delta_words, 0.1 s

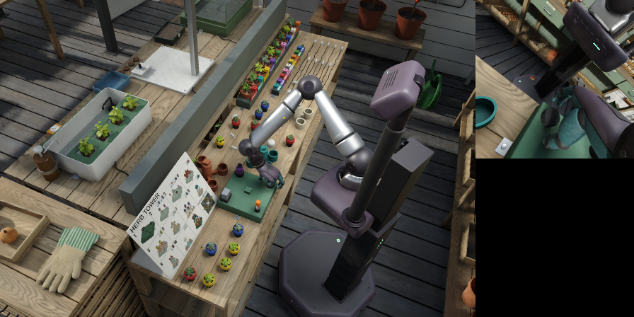R 183 1390 1065, 0 100 0, 94 0 -34, 68, tips 12 5 124, 25 89 125, 7 88 125, -10 41 60, -22 40 54. Base. Camera 1461, 2 75 66, 100 -3 0

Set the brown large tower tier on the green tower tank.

R left 12 up 23 away 4 ccw 7 open 2t503499500i499500500m500501500r500499503l500500503 B500500500
